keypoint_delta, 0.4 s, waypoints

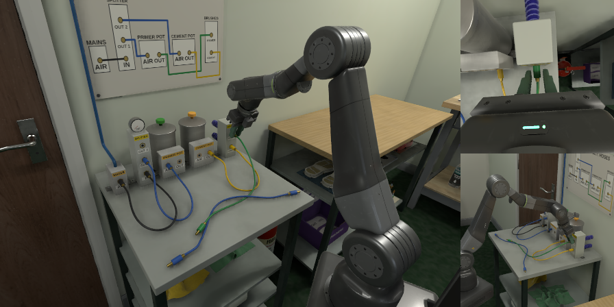R 36 440 960, -25 91 33, 80 0 60, 23. Camera 1398, 2 48 88, 100 -4 0

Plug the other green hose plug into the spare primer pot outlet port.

R513464478495501488489501495
